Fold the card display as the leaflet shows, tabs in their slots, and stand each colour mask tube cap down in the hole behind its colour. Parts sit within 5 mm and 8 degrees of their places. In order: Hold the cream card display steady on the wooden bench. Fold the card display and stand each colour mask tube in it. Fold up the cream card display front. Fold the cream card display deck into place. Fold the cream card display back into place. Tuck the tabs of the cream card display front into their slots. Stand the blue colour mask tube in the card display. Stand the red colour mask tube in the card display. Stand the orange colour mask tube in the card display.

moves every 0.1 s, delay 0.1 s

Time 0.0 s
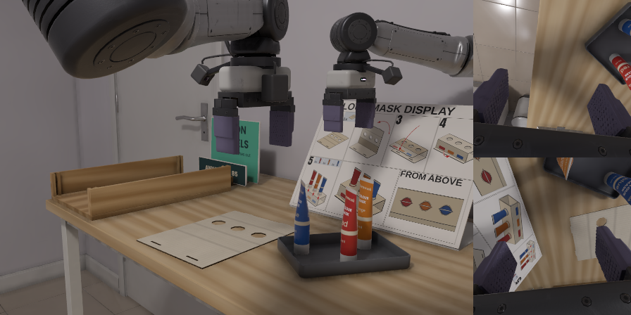C510 R556525475500600500426500433094e637490477 L507525411500600500574500567094e476484336

hold
R500498500 L500498500
R500492500e500492500 L500492500e500492500
R500484500e500484500 L500484500e500484500
R499477500e500478500 L500477501e500478500
R500473500e499476501 L500473500e499476501
R500474500e499476501 L500474500e499476500
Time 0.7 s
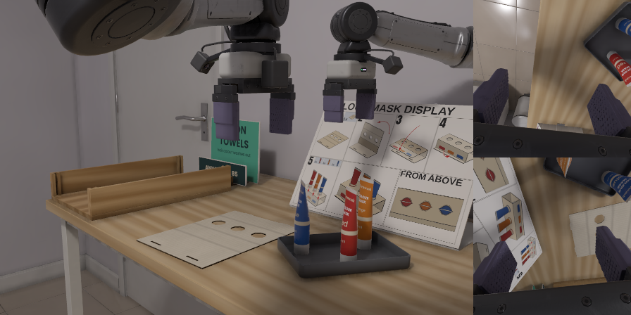C510 R556519475500600500426500433094e637485477 L507519411500600500574500567094e476479336

R500476501e500477500 L500476500e500477500
R500478500e500478500 L500478500e500478500
R500478500e500478500 L500478500e500478500
R500478500e500478500 L500478500e500478500
R500479500e500478500 L500479500e500478500
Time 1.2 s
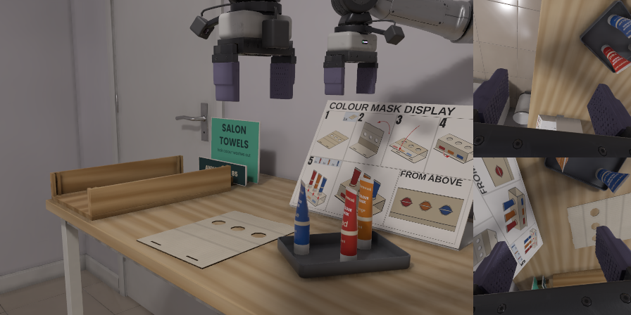C510 R556507475500600500426500433094e637473477 L508506411500600500574500567094e476467336

R500480499e500479500 L500480500e500479500
R500484500e501481499 L500484500e501481499
R500490500e501486498 L500490500e501486499
hold
hold
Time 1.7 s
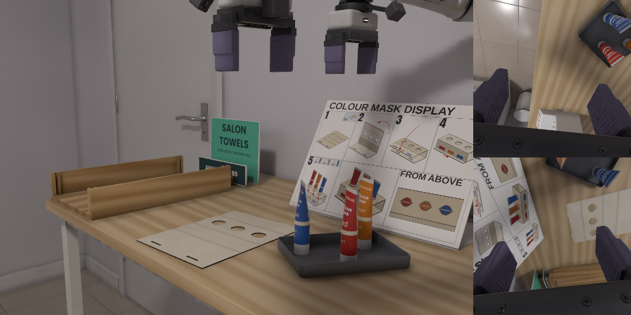C510 R556498475500600500426500433094e637463477 L507498411500600500574500567094e476457336

R500499500
hold
hold
B502500503
B508500509
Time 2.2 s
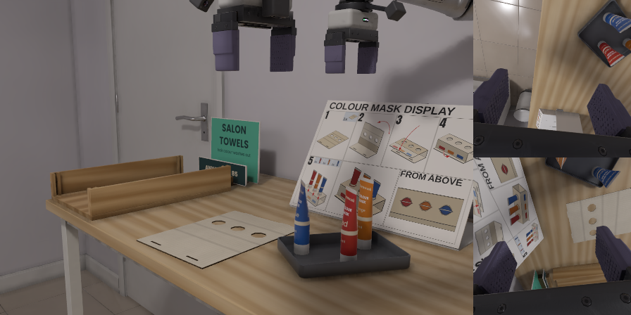C510 R556498475500600500426500433094e637463477 L508498411500600500574500567094e476457336

B516500519
B525500530
B533499540
B541498549
B548496557
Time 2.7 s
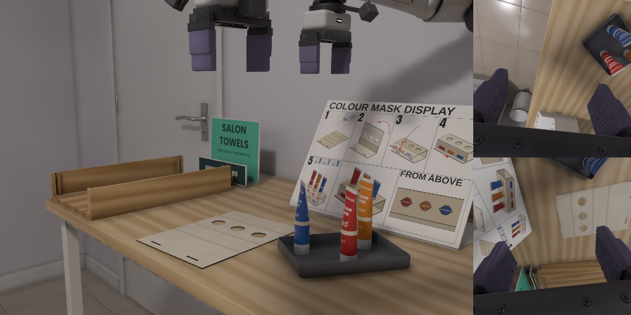C510 R544498477500600500430500429094e621463486 L499498410500600500570500571094e472457333

B555493564
B560490570
B565487575
B568482580
B570477582
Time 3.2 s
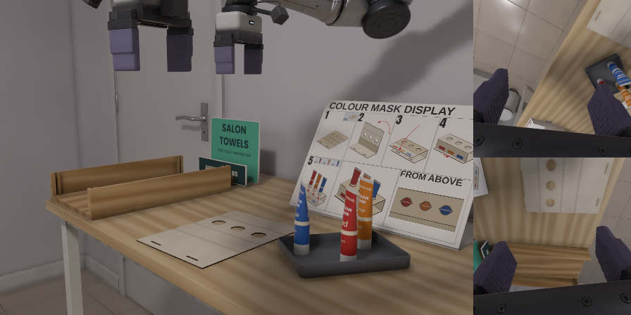C510 R497498483500600500450500414094e573463509 L470498407500600500551500586094e463457326

B570473584
B568469583
B564466582
B560464580
B555462576
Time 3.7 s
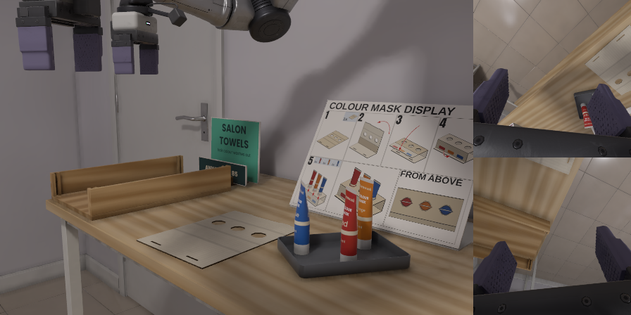C510 R446498483500600500477500403094e512463530 L442497402500600500523500597094e459457322

B548462571
B541464564
B534467557
B528471549
L501500500 B522476540
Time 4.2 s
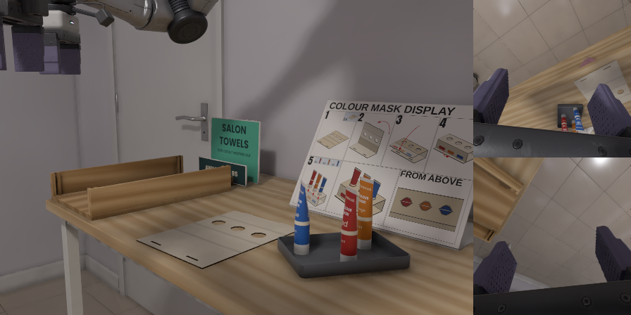C510 R412498477500600500501500400094e464463539 L428497398500600500499500600094e464457325

B516481531
B510487521
B505493511
hold
hold
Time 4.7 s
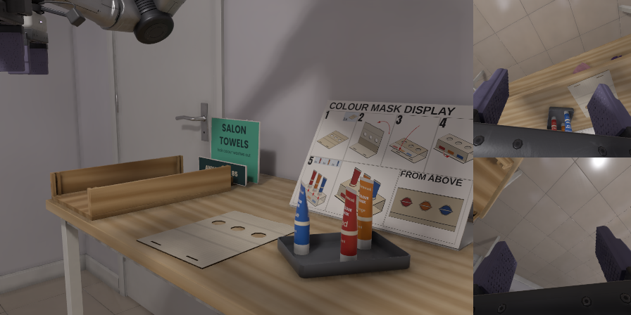C510 R400498473500600500511500401094e446463540 L424497396500600500489500599094e467457327

hold
hold
R508506502500495500500 L505508505500503500500
R517512504500490500497 L511517510500506500500
R527519507500485501500 L520530518500509500500
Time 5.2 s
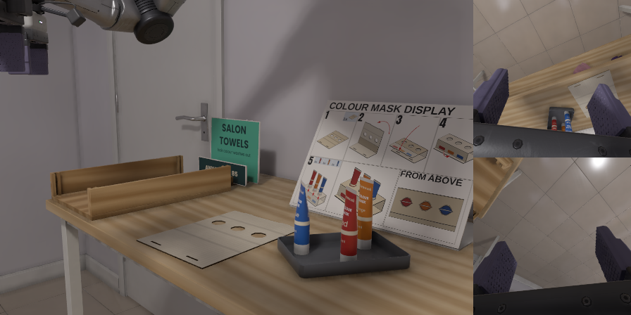C510 R401498473500600500513500401094e447463540 L425498396500600500490500600094e467457327

R531522509501482501494 L524537522500511500500
R534523509501480501500 L527542525500513500500
R534523509500480501500 L527543526500514500500
R534523509500481501500 L527544526500515500500
R534524509500481501496 L528545526500515500500
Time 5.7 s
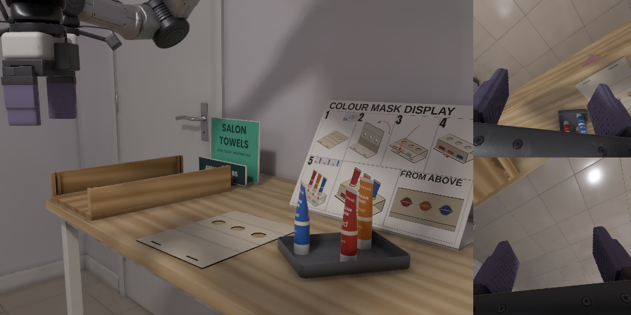C510 R417509477498600500543501410088e456465549 L436517408500600500510500599094e471467334

R534524508500480501500 L528544526500514500500e506519520
R534524508501480501500 L528543526500514500500e506518521
R533523508501481501500 L528543526501514500500e507518523
R533523508500481501496 L529544525501514500500e509518524
R534523509500480501500 L528544525500514500500e508518526
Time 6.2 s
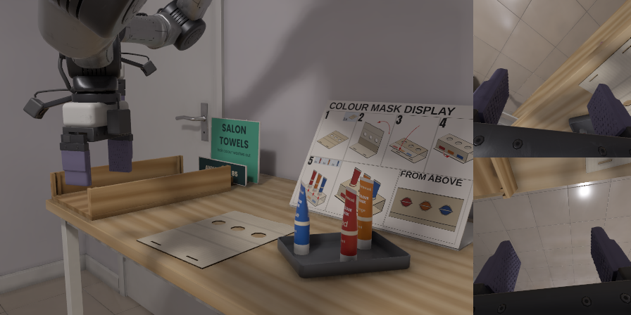C510 R434521482496600500571503430084e465466557 L450540421500600500535500594094e474477345

R534523509500480501500 L527544526500514500500e508518529
R533523509500481501500 L527543526500514500500e509517530
R534523508500481501496 L528543526500514501500e510516531
R534524508501481501500 L527542525500514500500
R534524508501480501500 L525538523501513500500
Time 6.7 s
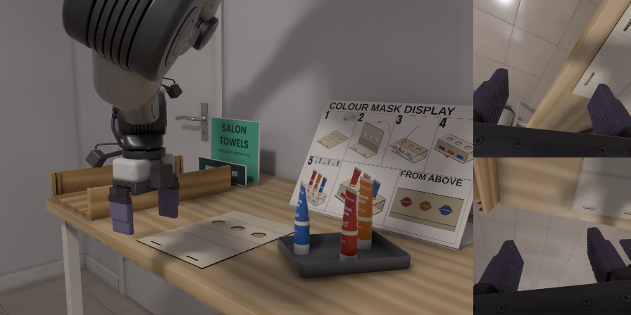C510 R451533486494600499591505458076e473465563 L465562434500600499558500582094e479486360

R533523508500480501500 L519529517501510500500
R533523509500481501496 L514520512500507500500
R533523509501481501500 L506510506
R533523508501480501500
R534523507500480500500
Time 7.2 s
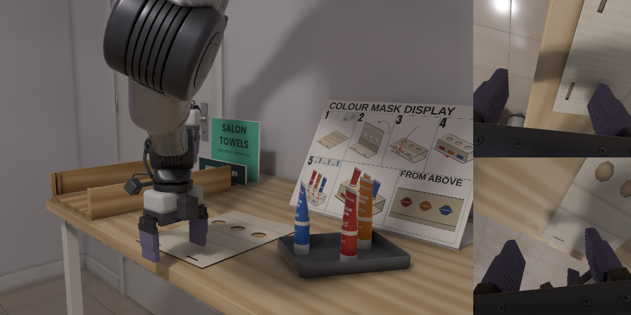C510 R468545491493600498599507492072e480466566 L473576443500600500570500572094e483490371

R534523508500481501495
R534523509500481501500e508503500
R534523508500481501500
R533523507500480501500
R535524508501480501496
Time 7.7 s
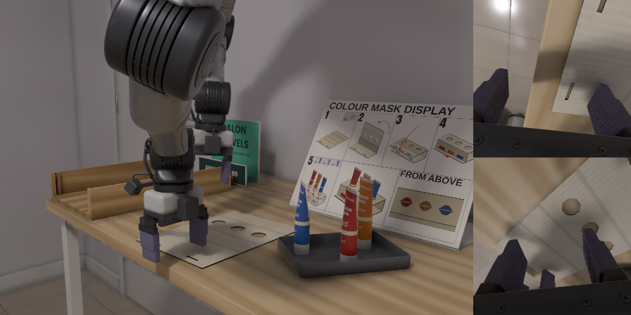C510 R485557495492600495596509527067e485468566 L473576442500600500570500572094e483490371

R534524509501480501500
R533523509501481501500
R533523508500481501500
R533522507500481501497
R527518507500484501500
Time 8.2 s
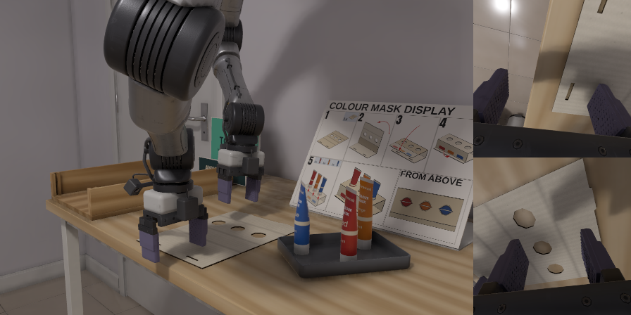C510 R503569499492599494581510558063e491472564 L473576442500600500570500572094e483490371

R520513505500489500500
R510507503500494500500
hold
hold
R500500500
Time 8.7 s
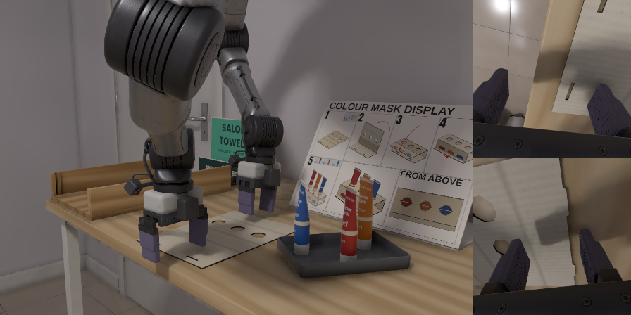C510 R511575501492599492569511572060e494475562 L473576442500600500570500572094e483490371

R500501500 L500501500
R498504500 L499505500
R496508500 L499509500
R496509500 L499510500
R498507500 L499509500
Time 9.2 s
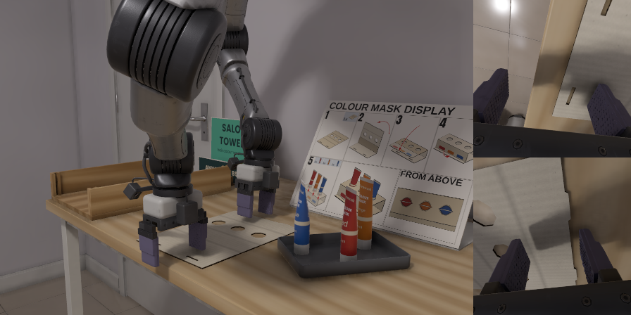C510 R511577501493599492569511571060e494475561 L473578442500600500570500572094e483491372

R500506500 L500508500
R500505500 L500507500
R500503500
L500506500
hold
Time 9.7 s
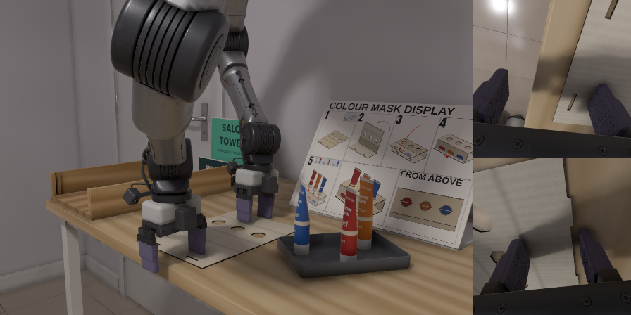C510 R510580501493599493569510571060e494477560 L473580442501600501570498572094e484491373

hold
R495501496e494502496 L500506500
R491501492500499500500
R490500491
hold
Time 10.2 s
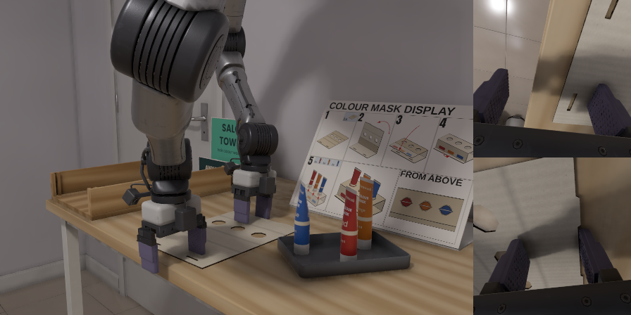C510 R509580500494600494569509572061e492477559 L473580443502600502570497572094e484491373

R496497496
R495494496
R495489496
R495486495
R494481494
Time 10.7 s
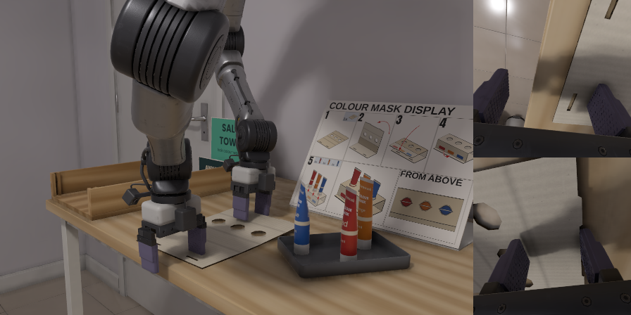C510 R509578500494600494569508572061e491476559 L473580443502600502570497572093e484491373

R493476493
R491472491
R489471489
R488473487
R487476486
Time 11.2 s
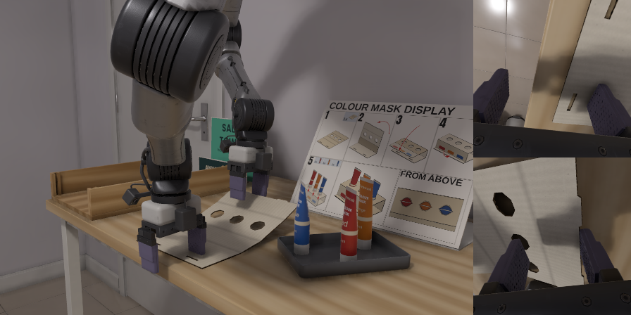C510 R506564498494600494569508572061e489472564 L473580443502600502570498572093e484491373

R486480486498500502500
R486484486
R486488486
R491489491
R491489491
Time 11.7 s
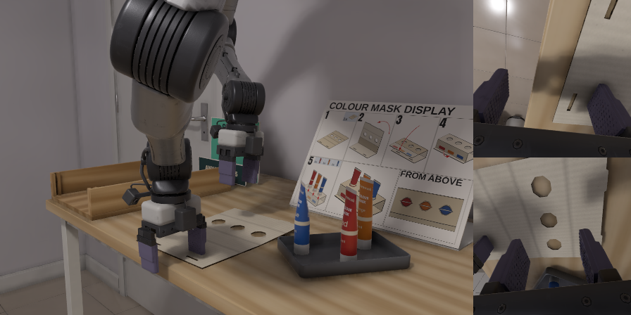C510 R501556492493599493569510572060e486470564 L473580443502600502570497572094e484491373

R492491493
R501501502
R512512513e504499503
R519521519
R517525519
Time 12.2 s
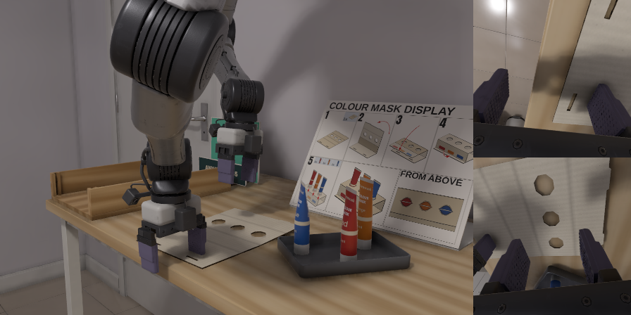C510 R501555491493599493569510572060e485470564 L473580443502600502570497572094e484491373

R517527518496500503500
R515527516493500507500
R513528514490500510500
R509527509489500511500
R503519503491500508500
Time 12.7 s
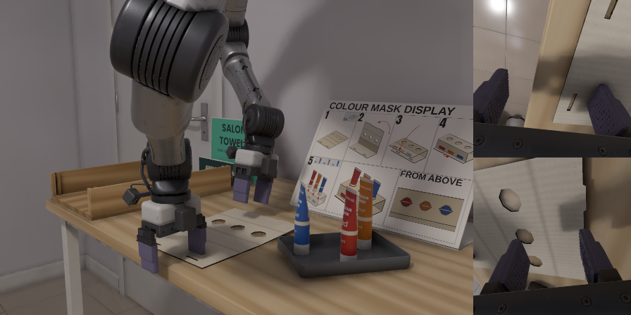C510 R508571500482597482567525570060e494471566 L473580443502600502570497572094e484491373

R496507496495500505500
R490486492
R490468490499500501500
R485457485499500501500
R479458479499500501460e484490506
